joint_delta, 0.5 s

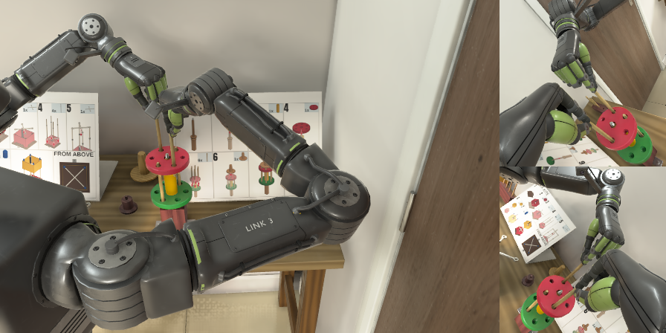R joints 89 47 -72 115 85 -54 16, 464 -43 321, 16 25 -96, 53 80 29, 0, tips 15 41 124, 17 52 126, 6 44 68, -10 41 60, -21 40 55. L joints 79 24 -51 73 112 -85 -49, 512 31 322, -4 -29 -96, 14 95 -29, 0, tips 15 -40 124, 17 -52 126, 6 -43 68, -10 -41 61, -21 -40 55. Torso joints 371. Base. Camera -232 -503 836, 74 30 -60, 38 -93 1

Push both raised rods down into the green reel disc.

R466504485511462525505500t500503499i501496499m500501500r500500500l501500499 L464507496518486518485500t500497499i500503499m500500500r500500501l500501500 B500500500
